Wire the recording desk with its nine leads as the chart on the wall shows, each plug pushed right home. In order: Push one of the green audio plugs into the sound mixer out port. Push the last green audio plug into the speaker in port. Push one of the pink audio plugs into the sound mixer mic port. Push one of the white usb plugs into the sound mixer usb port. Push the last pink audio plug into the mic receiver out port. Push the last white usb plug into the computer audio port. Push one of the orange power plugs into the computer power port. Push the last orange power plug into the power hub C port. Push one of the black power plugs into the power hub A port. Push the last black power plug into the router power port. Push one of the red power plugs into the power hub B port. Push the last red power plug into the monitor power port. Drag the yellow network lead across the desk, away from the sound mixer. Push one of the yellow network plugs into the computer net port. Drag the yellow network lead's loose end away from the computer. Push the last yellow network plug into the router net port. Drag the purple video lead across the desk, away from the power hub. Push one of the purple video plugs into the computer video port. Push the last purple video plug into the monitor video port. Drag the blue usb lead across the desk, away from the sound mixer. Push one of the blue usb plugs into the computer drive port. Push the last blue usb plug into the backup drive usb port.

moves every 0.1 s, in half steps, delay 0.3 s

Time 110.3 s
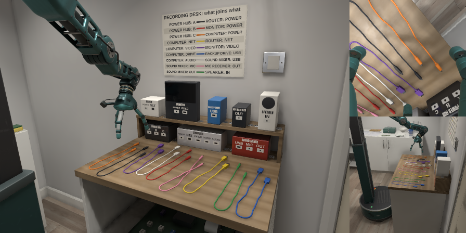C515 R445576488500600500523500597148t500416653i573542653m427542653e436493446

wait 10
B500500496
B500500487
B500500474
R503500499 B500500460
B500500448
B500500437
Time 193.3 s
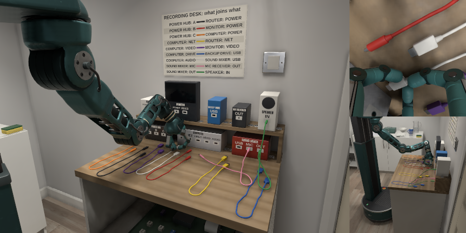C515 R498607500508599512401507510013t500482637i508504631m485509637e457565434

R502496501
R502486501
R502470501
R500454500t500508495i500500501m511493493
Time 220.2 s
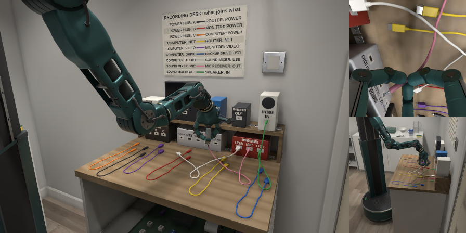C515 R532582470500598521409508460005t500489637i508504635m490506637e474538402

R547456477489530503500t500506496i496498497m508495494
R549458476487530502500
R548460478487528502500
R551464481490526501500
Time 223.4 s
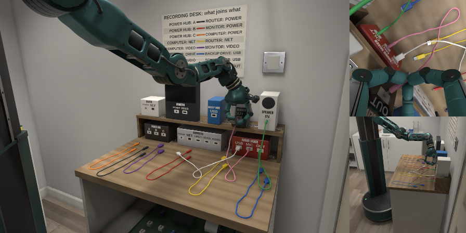C515 R560568470502600503400502499005t500489637i508504636m490506638e495509420

R503488507510500494500t500509494i493496495m511494492
R503488507510500494500m511494491
R503488507510500494500
hold
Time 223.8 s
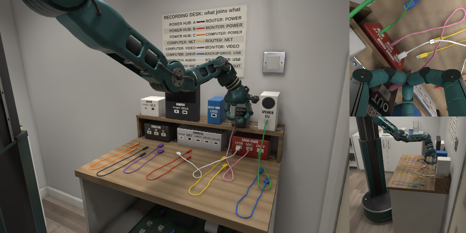C515 R560567470506599510400506500004t500489638i508504635m490506638e493515417

hold
hold
R507494509
R507492511
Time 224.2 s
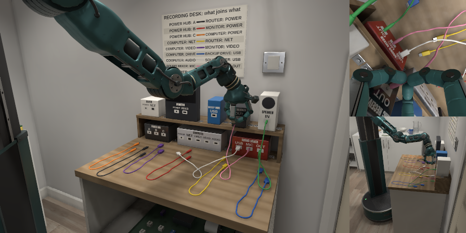C515 R560566470508599514400508500004t500489638i507504634m490506638e492518415

R507494511
R506492513
R508492514
R507492516
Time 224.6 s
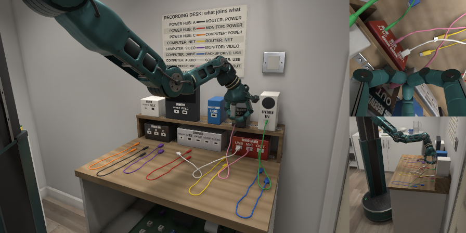C515 R561565471508599514400508500004t500489638i507504634m490506638e492517416

hold
hold
hold
R507492516
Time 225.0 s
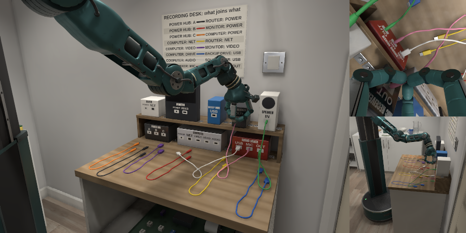C515 R561565471508599514400508500004t500489638i507504634m490506638e493516417

R508492518
R509490520
R508490521
R505496515
R505496515
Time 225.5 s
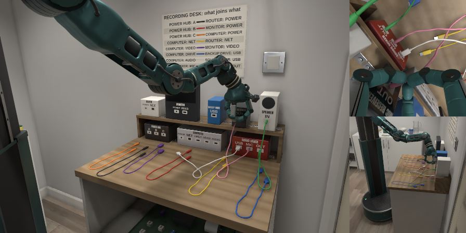C515 R561565472508599514400508500004t500489638i507504634m490506638e493515417

hold
R505494515
hold
hold
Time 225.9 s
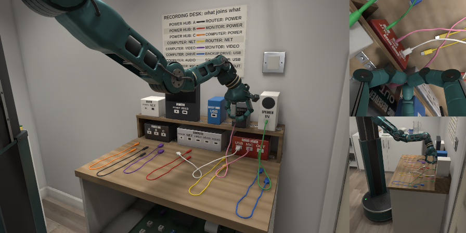C515 R561565472508599514400508500004t500489638i507504634m490506639e493514418

R503492511
R501492505
R499494502
R497494501
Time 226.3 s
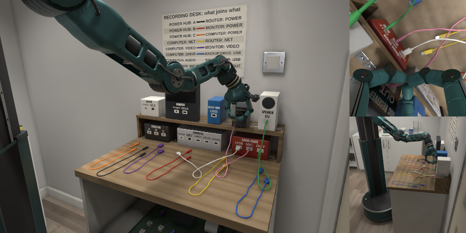C515 R561565472508599514400508500004t500489638i507504634m490506639e493515417

R498494499
hold
hold
hold
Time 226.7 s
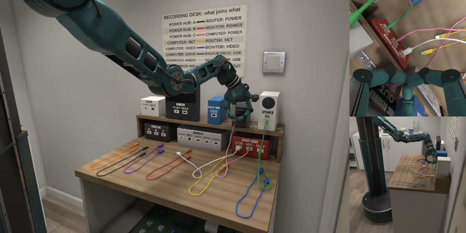C515 R561565472508599514400508500002t500490638i506503633m490506638e492516417

Rt500507494i496498498m510494492
Rt500502496i501501500m504498495
Rt500495498i508504503m497502498
Rt500493499i510506503m494503498
R499496502t500493499i511506504m494503498
Rt500496500m496502500
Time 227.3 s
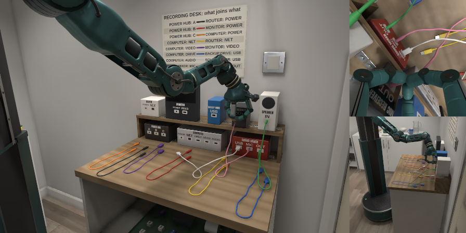C515 R561564472508599515400508500002t500489638i506503633m490506638e493516416

Rt500499500i502501501
Rm500500501
R499498497i499499500
R499492495
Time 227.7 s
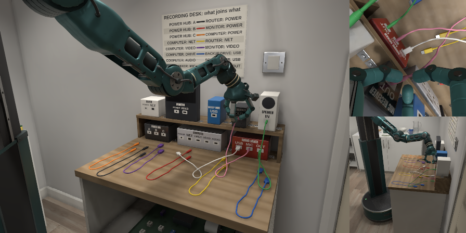C515 R561564472509598515400509500020t500481636i516509636m484509636e492516417

R494488490
R491486483
R489488472
R487492460
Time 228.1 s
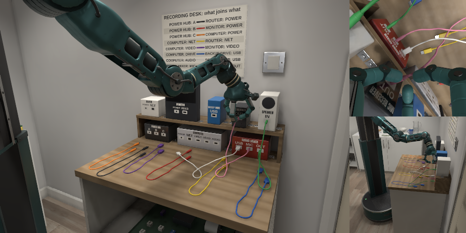C515 R560562471509599515400509500019t500482637i515509636m484509637e492517416

R488496451
R492498444
R494500455
R498500476
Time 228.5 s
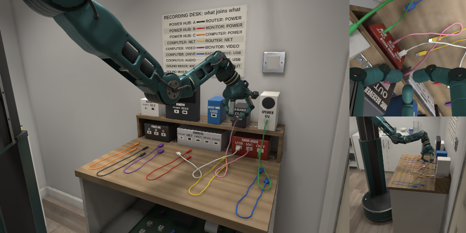C515 R558561464509598515400509500019t500482637i515509636m485509637e490523411

hold
hold
hold
R484468507497488501500t500495500i505503500m495503500
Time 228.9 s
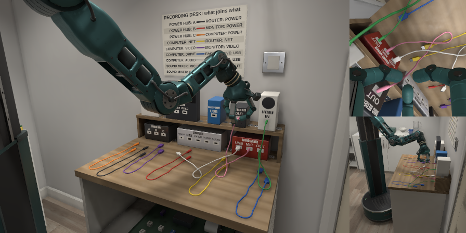C515 R557560458509598515400509500019t500482637i515509636m485509637e488527407

R464440513496474500500
R433448527494468499500
R405482534493470500500t500498500
R392500540492470502500
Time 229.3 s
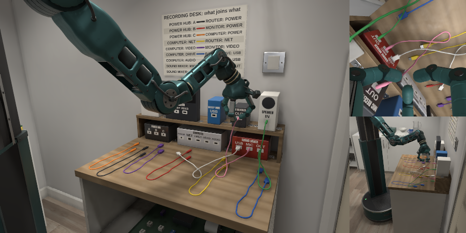C515 R555557459508599514401508495024t500479637i518510636m482510637e488527408

R389502541495470501500
R392500540495470501500
R390502539493470503500
R392500540493470503500
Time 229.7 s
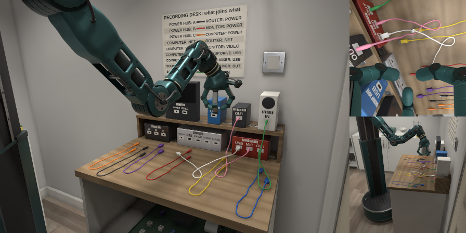C515 R534552467505599511405508470031t500476637i520512636m480512637e479531411

R394502541495470501500
R399516540493470500500
R411534533493470500500
R441566521495474501500
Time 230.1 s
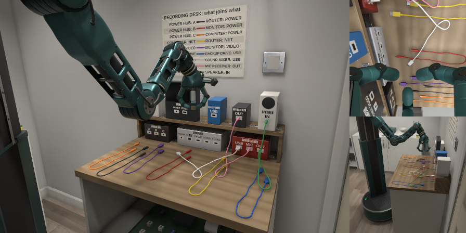C515 R514552474503600508412506453031t500476637i520512636m480512637e471533413

R471594510496476502500
R492614502496480502500
R500616500497482501500
R503618499497482501500
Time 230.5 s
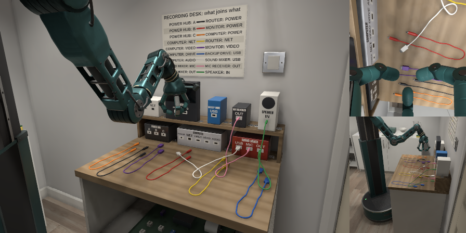C515 R498562480502600503423503436031t500476637i520512636m480512637e463535413

R502608501497482501500
R502570501
R503526499
R503502499503500499500
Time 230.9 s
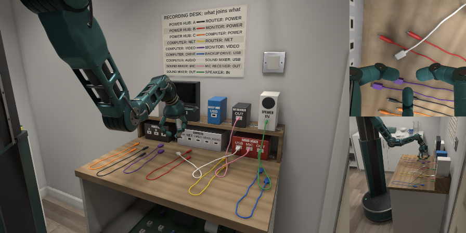C515 R498586480500600500433500426031t500476637i520512636m480512637e461539407

hold
R503504499
R512526503500502500500
R524548507
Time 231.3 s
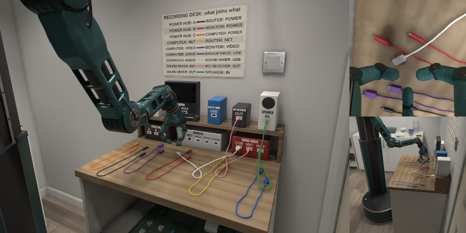C515 R498592480500600500435500424031t500476637i520512636m480512637e461540406

R524554507500502500500
R516548505502502501500
R506538501
R503526499
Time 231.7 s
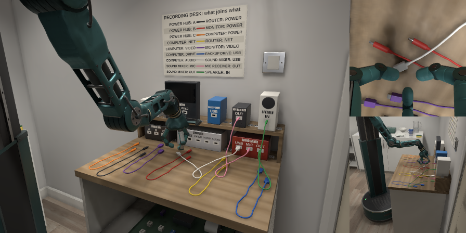C515 R501598481500600500435500424031t500476637i520512636m480512637e462539407

R500516500
R500512500
R500508500
hold
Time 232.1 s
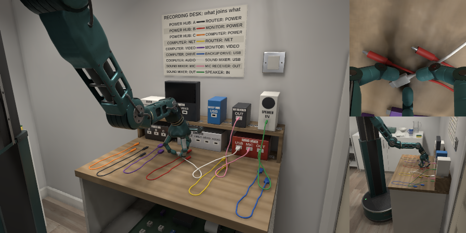C515 R502606481500600500434500425031t500476637i520512636m480512637e463538409

hold
Rt500502500i500500501m501499500
Rt500506500i497498501m505497500
R500504500
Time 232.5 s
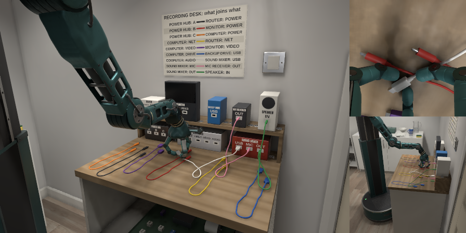C515 R502606481500600501434500425030t500476637i520512636m480512637e463538409

Rt500505500i496498501m505497500
Rt500504500i499499501m502499500
Rt500501498i497498499m504498497
Rt500504497i493496497m508496495
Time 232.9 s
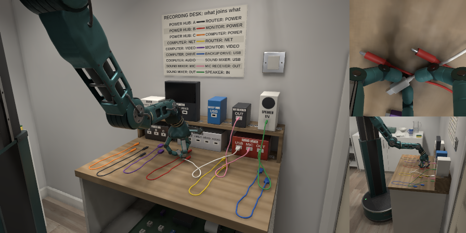C515 R502606481500600501434500425023t500481637i518511636m483510637e463538409

Rt500506495i490494494m510494493
Ri491495495
R500504500510500503500
R498504499525500508500i493496496
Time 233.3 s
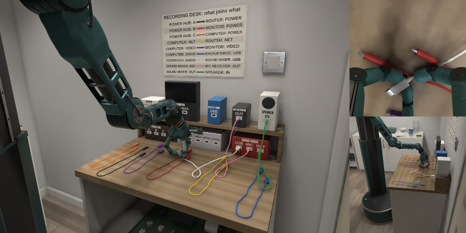C515 R502606481500600501434500425018t500483636i516509635m486508635e463538409

R499506497535500512500
R499508497537500513500
R499506497526500511500
R498504499513500505500
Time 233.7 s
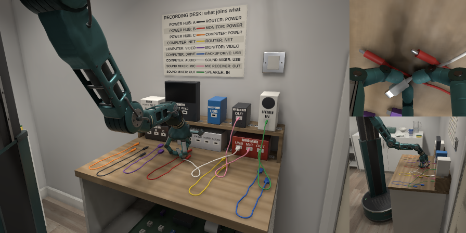C515 R502606482496599514434508425017t500483635i514508634m486508635e463541402

R497498501505500503500
R499486502
R499470497
R499454497
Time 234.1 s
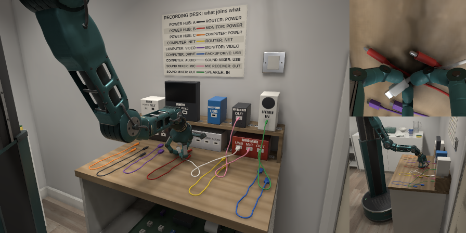C515 R502605482492596526433514427015t500483636i512507633m486508635e462543398

R499462497
R500482500
hold
hold
